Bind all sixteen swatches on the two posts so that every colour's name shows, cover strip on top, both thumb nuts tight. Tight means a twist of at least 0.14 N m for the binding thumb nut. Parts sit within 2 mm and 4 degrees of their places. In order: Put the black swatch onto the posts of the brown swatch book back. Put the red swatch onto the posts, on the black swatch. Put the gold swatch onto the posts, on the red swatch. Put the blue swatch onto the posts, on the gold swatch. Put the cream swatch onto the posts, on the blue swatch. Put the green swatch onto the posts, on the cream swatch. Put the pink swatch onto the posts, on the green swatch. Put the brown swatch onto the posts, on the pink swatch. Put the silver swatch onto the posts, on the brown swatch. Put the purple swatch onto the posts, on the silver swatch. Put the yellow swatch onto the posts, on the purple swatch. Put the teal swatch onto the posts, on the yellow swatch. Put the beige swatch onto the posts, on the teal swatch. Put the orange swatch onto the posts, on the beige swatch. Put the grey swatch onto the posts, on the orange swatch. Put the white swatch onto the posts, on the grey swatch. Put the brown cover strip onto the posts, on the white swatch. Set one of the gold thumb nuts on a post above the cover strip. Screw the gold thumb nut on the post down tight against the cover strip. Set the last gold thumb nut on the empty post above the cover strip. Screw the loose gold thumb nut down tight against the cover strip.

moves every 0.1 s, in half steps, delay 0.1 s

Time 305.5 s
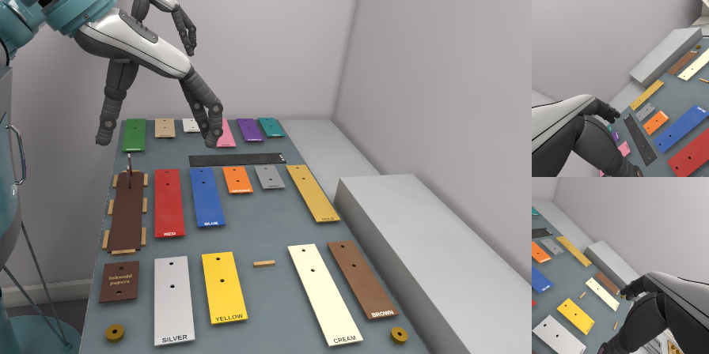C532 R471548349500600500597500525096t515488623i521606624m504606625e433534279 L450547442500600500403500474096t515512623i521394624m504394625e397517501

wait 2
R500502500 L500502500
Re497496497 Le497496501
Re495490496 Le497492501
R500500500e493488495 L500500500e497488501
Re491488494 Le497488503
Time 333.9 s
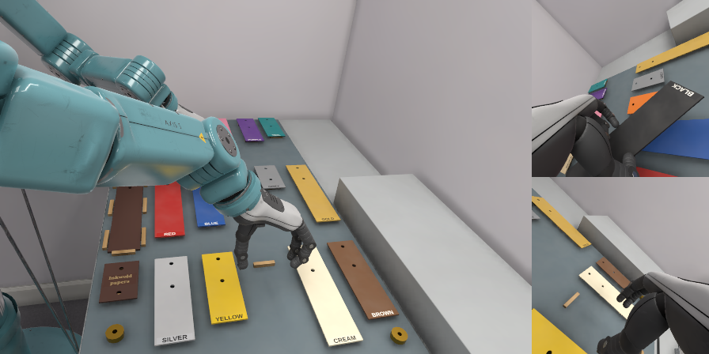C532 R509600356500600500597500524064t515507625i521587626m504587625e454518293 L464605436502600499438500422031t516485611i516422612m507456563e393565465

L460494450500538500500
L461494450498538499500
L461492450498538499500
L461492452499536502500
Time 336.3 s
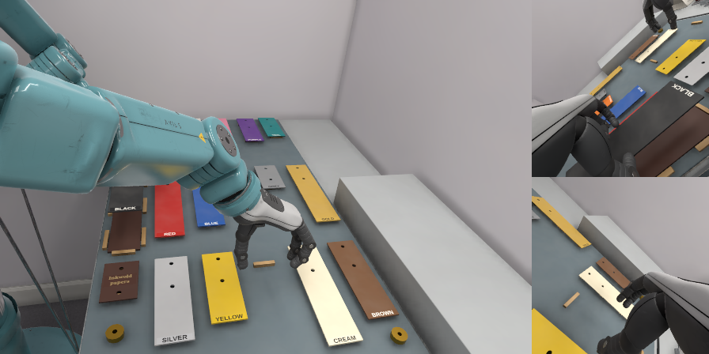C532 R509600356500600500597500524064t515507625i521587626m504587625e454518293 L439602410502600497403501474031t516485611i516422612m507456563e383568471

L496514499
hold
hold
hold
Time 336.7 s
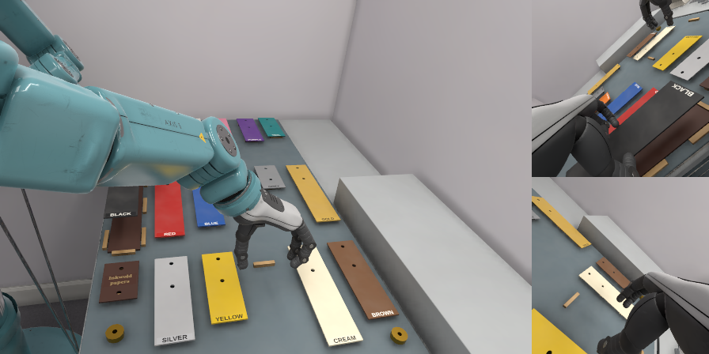C532 R509600356500600500597500524064t515507625i521587626m504587625e454518293 L437605410502600498403501474031t516485611i516422612m507456563e382568471

L502502501
L502504501
L500506500
L500506500
L500504500
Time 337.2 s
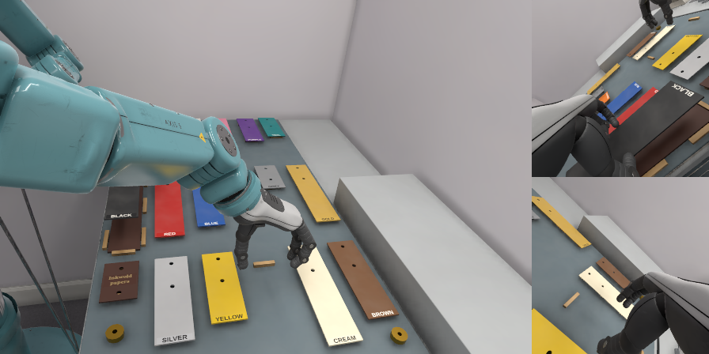C532 R509600356500600500597500524064t515507625i521587626m504587625e454518293 L437606410502600498403501474031t516485611i516422612m507456563e382568471

L500504500
L500504500
L500504500e505496504
L500504500
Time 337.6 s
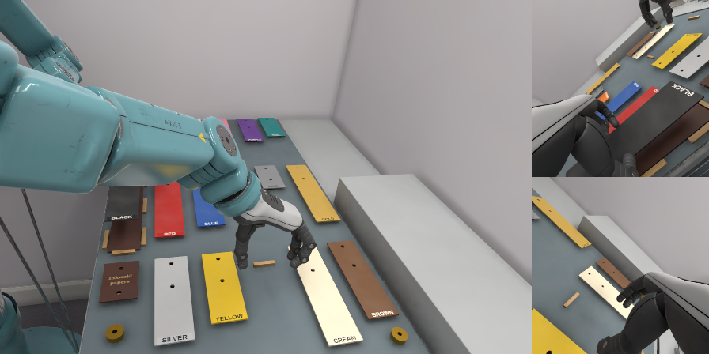C532 R509600356500600500597500524064t515507625i521587626m504587625e454518293 L437607410502600498403501474031t516485611i516422612m507456563e381569471

L500504500
hold
hold
hold
L500506500
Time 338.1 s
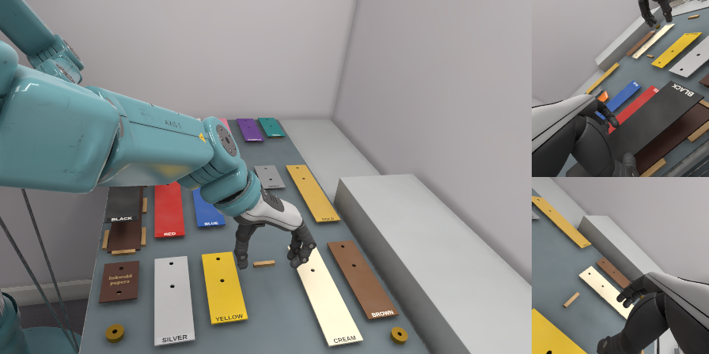C532 R509600356500600500597500524064t515507625i521587626m504587625e454518293 L437608410502600498403501474031t516485611i516422612m507456563e382568471

L500510500
L500512500
L500512500
L500512500500502500500
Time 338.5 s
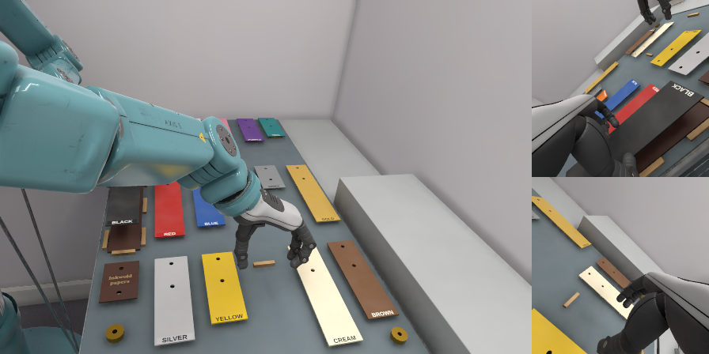C532 R509600356500600500597500524064t515507625i521587626m504587625e454518293 L437610410502600498403501474031t516485611i516422612m507456563e381568471

L500510500
L500506500500500500500
hold
hold
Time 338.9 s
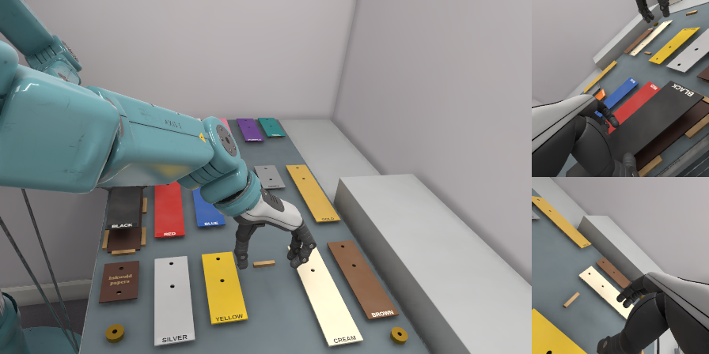C532 R509600356500600500597500524064t515507625i521587626m504587625e454518293 L437612410502600498403501475031t516485611i516422612m507456563e381569471

L500504500
L500510500
L498512499
L498512499
L500512500
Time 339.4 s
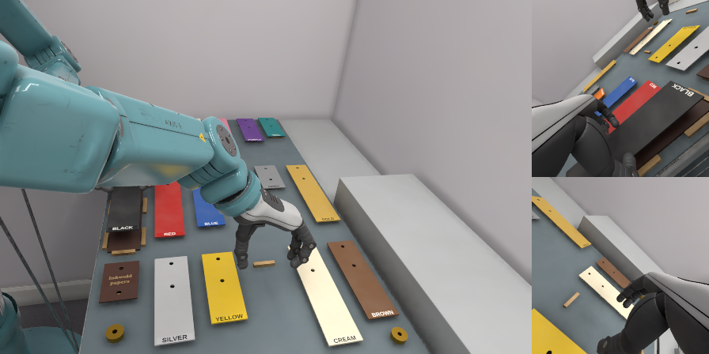C532 R509600356500600500597500524064t515507625i521587626m504587625e454518293 L437613410502600498403501475031t516485611i516422612m507456563e380569471

L500510500
L500506500
hold
hold
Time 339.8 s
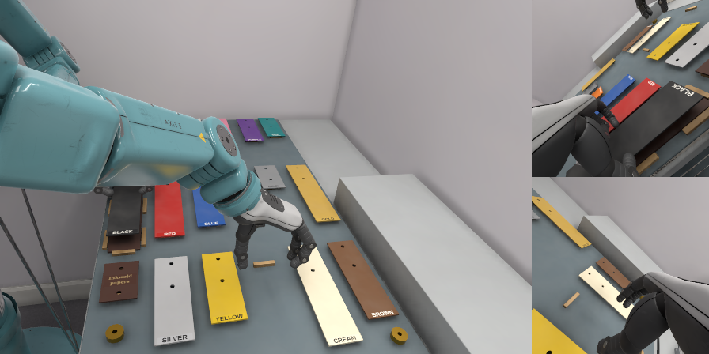C532 R509600356500600500597500524064t515507625i521587626m504587625e454518293 L437615410502600498403501475031t516485611i516422612m507456563e379569471

L500504500
L500510500
L500512500
L500512500
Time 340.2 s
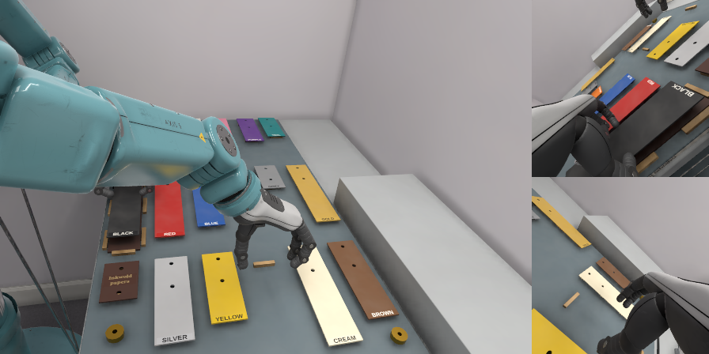C532 R509600356500600500597500524064t515507625i521587626m504587625e454518293 L437616410501600498403501475031t516485611i516422612m507456563e379569471

L500510500
L500510500
hold
hold
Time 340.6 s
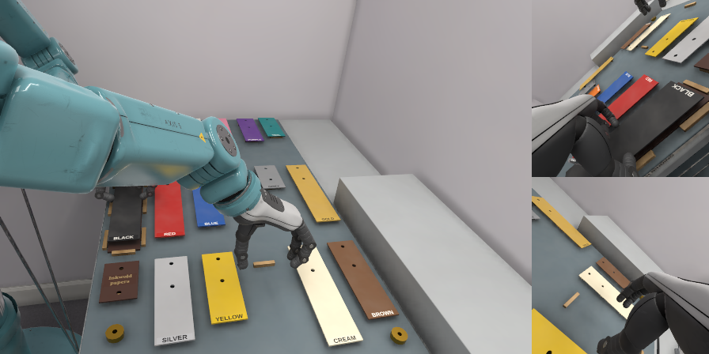C532 R509600356500600500597500524064t515507625i521587626m504587625e454518293 L437619410502600498403501475031t516485611i516422612m507456563e378570470

hold
Lt500498500i500503499
Lt500499500i500501500
Lt500501502i500499502
Lt500502503i500498504
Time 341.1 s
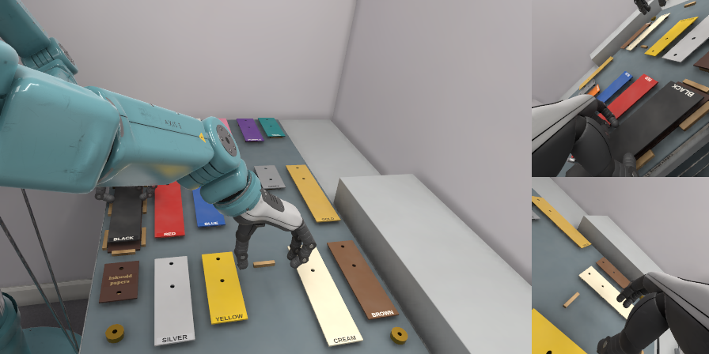C532 R509600356500600500597500524064t515507625i521587626m504587625e454518293 L437619410502600498403501475031t515485611i516422611m507456563e378570470

Lt500503505i500496506m500500501
Lt500505507i500494507m500501505
Lt500505505i500495504m500500506
Li500497502m499500506
